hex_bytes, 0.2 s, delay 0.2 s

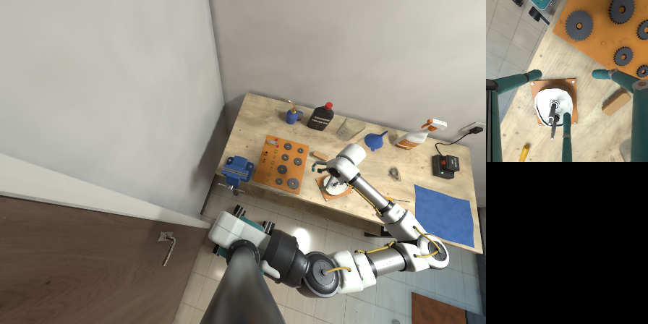R 414 954 282, 1 100 0, 28 0 96, 98, tips 0 -56 200, 48 28 200, -48 28 200. Base. Camera 1095, -1 93 36, 100 1 0

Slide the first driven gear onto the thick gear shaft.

9C77AF9567FD7EE7196F2800800800800800800800800800800800800
